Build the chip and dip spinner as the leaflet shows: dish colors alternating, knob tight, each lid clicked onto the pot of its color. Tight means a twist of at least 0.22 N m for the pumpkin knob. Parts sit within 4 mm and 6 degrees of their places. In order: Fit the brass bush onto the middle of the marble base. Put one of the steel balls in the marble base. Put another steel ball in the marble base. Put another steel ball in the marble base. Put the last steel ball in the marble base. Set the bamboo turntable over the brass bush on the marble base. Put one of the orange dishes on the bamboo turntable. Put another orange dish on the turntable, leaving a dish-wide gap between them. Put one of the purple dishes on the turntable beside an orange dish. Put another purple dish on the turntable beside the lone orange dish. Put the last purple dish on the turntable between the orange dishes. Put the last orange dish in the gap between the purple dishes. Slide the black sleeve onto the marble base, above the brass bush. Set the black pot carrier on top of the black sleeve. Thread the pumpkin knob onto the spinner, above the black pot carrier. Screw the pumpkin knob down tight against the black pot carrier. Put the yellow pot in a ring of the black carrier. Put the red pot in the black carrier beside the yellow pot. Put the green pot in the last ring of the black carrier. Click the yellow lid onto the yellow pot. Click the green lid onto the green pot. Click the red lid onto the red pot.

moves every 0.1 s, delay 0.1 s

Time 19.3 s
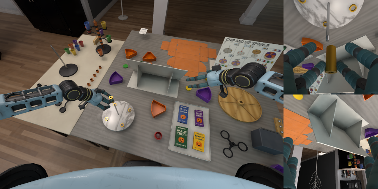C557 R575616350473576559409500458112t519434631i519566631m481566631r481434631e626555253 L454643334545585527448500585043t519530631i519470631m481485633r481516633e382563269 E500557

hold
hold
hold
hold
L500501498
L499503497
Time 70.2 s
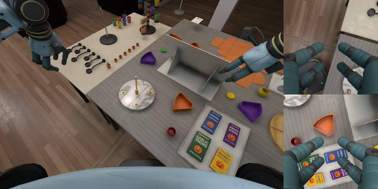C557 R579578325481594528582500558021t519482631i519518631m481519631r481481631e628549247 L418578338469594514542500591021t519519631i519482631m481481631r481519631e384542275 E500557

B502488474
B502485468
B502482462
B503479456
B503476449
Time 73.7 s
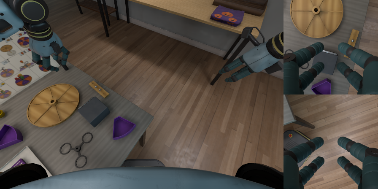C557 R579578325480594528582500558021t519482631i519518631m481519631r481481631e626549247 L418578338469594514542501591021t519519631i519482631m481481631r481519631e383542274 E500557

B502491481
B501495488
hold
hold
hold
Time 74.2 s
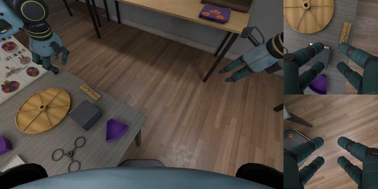C557 R579578325480594528582500558021t519482631i519518631m481519631r481481631e627549246 L418578338469594514542501591021t519519631i519482631m481481631r481519631e384542275 E500557

hold
hold
hold
L501513503502499504500
L501528507504498509500
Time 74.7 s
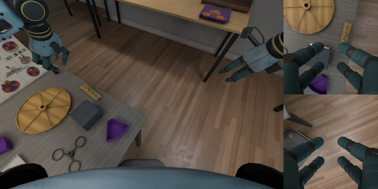C557 R579578325480594528582500558021t519482631i519518631m481519631r481481631e627549246 L418578338469594514542500591021t519519631i519482631m481481631r481519631e384542275 E500557

L502546513507497515500
L503558518509496520500
L504567520510496523500
L505572521511496525500
L505574522511496525500
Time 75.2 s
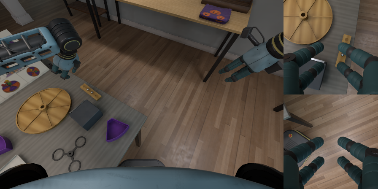C557 R579578325480594528582500558021t519482631i519518631m481519631r481481631e627549246 L418598345447583520537501593021t519519631i519482631m481481631r481519631e389548282 E500557

L504574522511496525500
L504575522510496526500e553538533
L504575522510496526500e561542529
L504572521509497524500
L504567518509498521500
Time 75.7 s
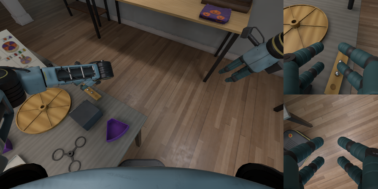C557 R579578325480594528582500558021t519482631i519518631m481519631r481481631e627549246 L419627354421556524530502595021t519519631i519482631m481481631r481519631e407562295 E500557

L503555512506499515500
L502543505504500509500
L501527501
hold
hold
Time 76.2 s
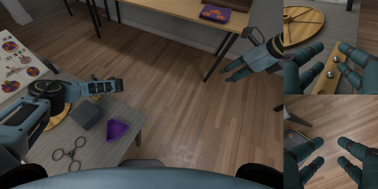C557 R579578325480594528582500558021t519482631i519518631m481519631r481481631e627548246 L420646358412540525527501596021t519519631i519482631m481481631r481519631e428577298 E500557

hold
hold
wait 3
L498500500
hold
hold
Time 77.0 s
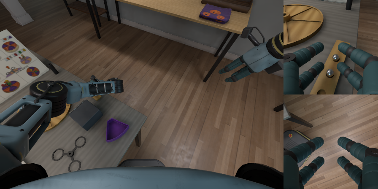C557 R579578325480594528582500558021t519482631i519518631m481519631r481481631e627549246 L420646359412540525528500596021t519519631i519482631m481481631r481519631e428578298 E500557

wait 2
L499502498
L499504498501501499500
L499506498
L499507499
L499507499
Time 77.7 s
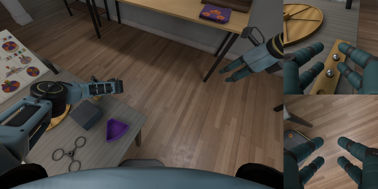C557 R579578325480594528582500558021t519482631i519518631m481519631r481481631e627549246 L419648359412541526529500596021t519519631i519482631m481481631r481519631e428579297 E500557

L499507499500500500500
L499506499
L499506499
L499506499
L499507498
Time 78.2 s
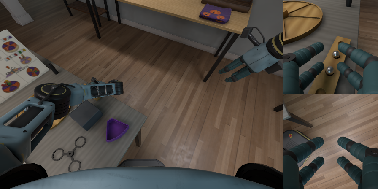C557 R579578325480594528582500558021t519482631i519518631m481519631r481481631e627549246 L419650359412541526529500596021t519519631i519482631m481481631r481519631e430581297 E500557

L499507498
L499507498
L499505499
hold
hold
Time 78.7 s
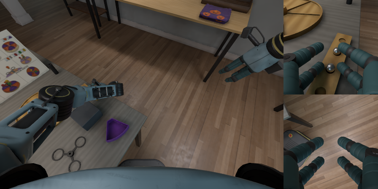C557 R579578325480594528582500558021t519482631i519518631m481519631r481481631e627549246 L419653359412541526529500596021t519519631i519482631m481481631r481518631e432582296 E500557

L499500499
hold
Lr500500501
hold
Lr500501501
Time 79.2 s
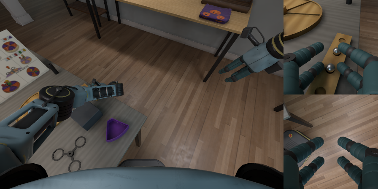C557 R579578325480594528582500558021t519482631i519518631m481519631r481481631e627549246 L419653359413541526529499596021t519519631i519482631m481481631r481518631e432582296 E500557

hold
L499500499
hold
hold
hold
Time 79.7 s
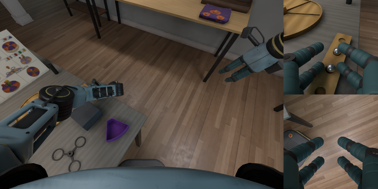C557 R579578325480594528582500558021t519482631i519518631m481519631r481481631e627549246 L419653359413541526529499596021t519519631i519482631m481481631r481518631e432582296 E500557

Lr500502500
hold
hold
hold
Lt500495500i500505500m500504500r500497501
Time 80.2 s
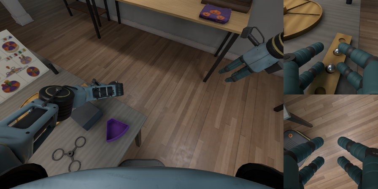C557 R579578325480594528582500558021t519482631i519518631m481519631r481481631e627549246 L419653359413541526529500596021t519519631i519482631m481481631r481518631e432582296 E500557

Lm500505500r500496500
Lt500495500i500505500r500495500
L499500499t500495500i500505500m500500499r500494500
Lt500495500i500505500m500500499r500494500
Lt500495500i500505500r500494500
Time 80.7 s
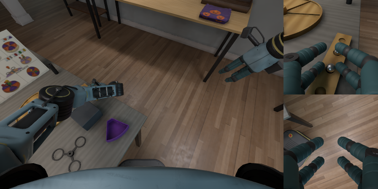C557 R579578325480594528582500558021t519482631i519518631m481519631r481481631e627549246 L419653359413541526529500596010t519513631i519487631m481482632r481515631e432582296 E500557

Lt500494500i500505500r500494500
Lt500495500i500505500r500493499
Lt500496500i500505500r500493499
Lt500499499i500502499m500501500r500496498
Lt500497498i500505498m500505499r500493497
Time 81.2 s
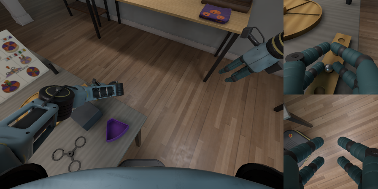C557 R579578325480594528582500558021t519482631i519518631m481519631r481481631e627549246 L419653359413541527529499596000t519506632i519492632m481482631r481511632e432582296 E500557

Li500505497
hold
hold
R499498500 L499499499i500504498
R498492510504501503500 L499489499
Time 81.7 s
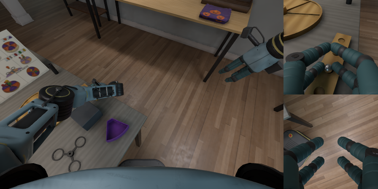C557 R579578325480594528582500558021t519482631i519518631m481519631r481481631e627549246 L419653359413541526529500596000t519506631i519493631m481482631r481510632e432582296 E500557

R496483524509501506500 L499475499
R494472540516502511500 L498457499498499494500t500497499
R494467553521503514500 L498444499496497488500
R502480558525503516500 L497434500494494477500t500498499i500504498
R514501556526504517500 L497430500492492468500
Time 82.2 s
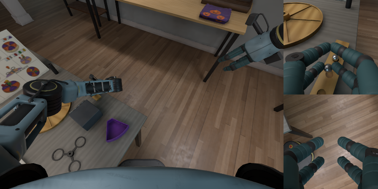C557 R578571336472587540583500556021t519482631i519518631m481519631r481481631e626553251 L419643359415545525528500596000t519506631i519493631m481482631r481509631e423575298 E500557

R527529541524503515500 L496427500491491461500
R537550524519503511500 L496426500491491458500
R543563510515503508500 L496426500492491457500
R546570504513503506500 L496427500493491456500
R548573502512503506500 L495428501494491455500e474473483
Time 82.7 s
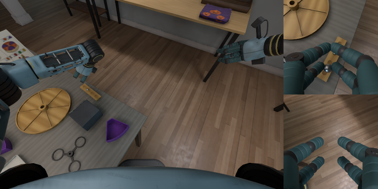C557 R586581352458566562584501555021t519482631i519518631m481519631r481481631e627546243 L419616358445583510517500598000t519506631i519493631m481482631r481509631e403558293 E500557

R547573501511504505500 L495430501495492456500
R540561500509504503500 L496442501496493464500i500503499
R530546499506503502500 L497458499498495473500
R521533499504502501500 L498472499499497481500
R515526499503501501500 L498479499499497486500i500503498
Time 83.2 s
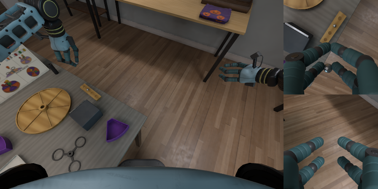C557 R603606353456553572585500552021t519482631i519518631m481519631r481481631e628548242 L419592359494600500507500600000t519506631i519493631m481482631r481509631e395550288 E500557

R513524499503501501500 L498481499499498488500
R511523500504500501500 L498481499499497488500
R517530500504501502500e496533504 L498479499500497487500
R525541501506501503500e490555502 L498476499500497484500
R531549499507502504500e484569502 L498478498500497485500
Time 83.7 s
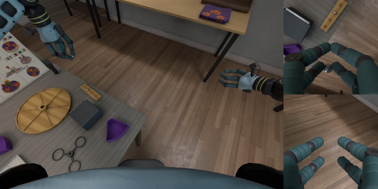C557 R609617354455549575586499552021t519482631i519518631m481519631r481481631e627555244 L419584359513599500503500600000t519506631i519493630m481482631r481509631e394549287 E500557

R532548498507502504500e478569502 L499484498
R523538497505502503500e479553504
R512523498
hold
hold
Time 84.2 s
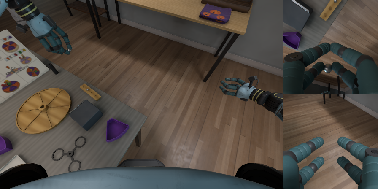C557 R619633354454541579586500551021t519482631i519518631m481519631r481481631e620578245 L419578359526597500500500600000t519506631i519493630m481482631r481509631e393548286 E500557

hold
L499500499
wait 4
R499498499 Li500504499
hold
hold
hold
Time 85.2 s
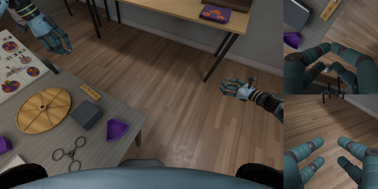C557 R619633355454541579587500550021t519482631i519518631m481519631r481481631e620579245 L419578359526597500500500600000t519506631i519493631m481482631r481509631e393548286 E500557

hold
B500501505
B499504513
B499508524
B498511533
B498513543
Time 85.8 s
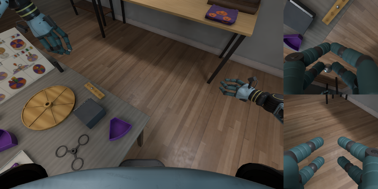C557 R619634355454541579586500550021t519482631i519518631m481519631r481481631e620579244 L419578359525597500500500600000t519506631i519493631m481482631r481509631e394548288 E500557

B497516552
B497518560
B496520566
B495522572
B495524578
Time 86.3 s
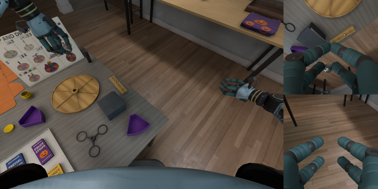C557 R619634354454541579586500550021t519482631i519518631m481519631r481481631e621579242 L419578359526597500500500600000t519506631i519493631m481482631r481509631e396548289 E500557

B495525582
B495526584
B494527586
B494527586
B494526585
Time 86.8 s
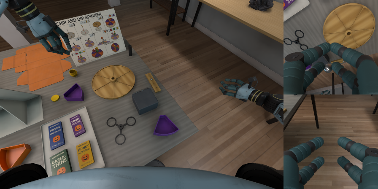C557 R619634354454541579586500550021t519482631i519518631m481519631r481481631e622579241 L419579359526597500500500600000t519506631i519493631m481482631r481509631e397548289 E500557

B495525583
B495524580
Li500503498 B495523575
B496522570
B497519563
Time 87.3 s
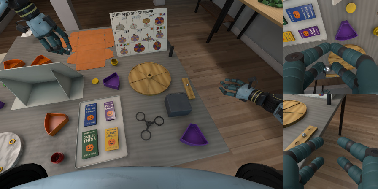C557 R619633354454541579587500550021t519482631i519518631m481519631r481481631e622579242 L419579359526597500500500600000t519506631i519493630m481482631r481509631e396548289 E500557

B497517555
B497514547
B498512538
B498509528
B499506518
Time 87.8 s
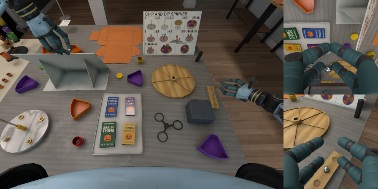C557 R619633355454541579587500550021t519482631i519518631m481519631r481481631e621579244 L419579359526597500500500600000t519506631i519493630m481482631r481509631e395548287 E500557

B500502509
hold
hold
hold
hold
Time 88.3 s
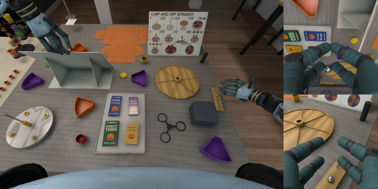C557 R619634354454541579587500550021t519482631i519518631m481519631r481481631e620579245 L419578359526597500500500600000t519506631i519493630m481482631r481509631e393548286 E500557

hold
hold
hold
Li500504499
hold
hold
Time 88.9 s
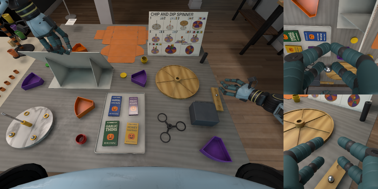C557 R619633355454541579587500550021t519482631i519518631m481519631r481481631e620579245 L419578359526597500500500600000t519506631i519493630m481482631r481509631e393548286 E500557

R502513496
R504527493500501500500e485525504
R505537493e479533508
R503537494
R501527496
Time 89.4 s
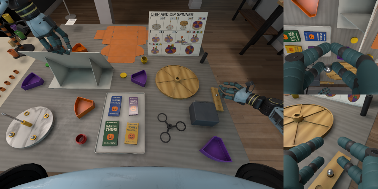C557 R620641353455541579587500550021t519482631i519518631m481519631r481481631e617584246 L419578359526597500500500600000t519506631i519493631m481482631r481509631e393548286 E500557

hold
R499505499
hold
hold
hold
R499500499
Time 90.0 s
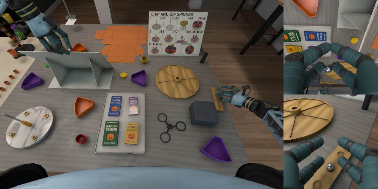C557 R620647353455541579587500549021t519482631i519518631m481519631r481481631e613589249 L419578359526597500500500600000t519506631i519493631m481482631r481509631e393548286 E500557

R498502498
R497504498
R498506498
R498506499e493508504
R499506499e492508505
R499506499
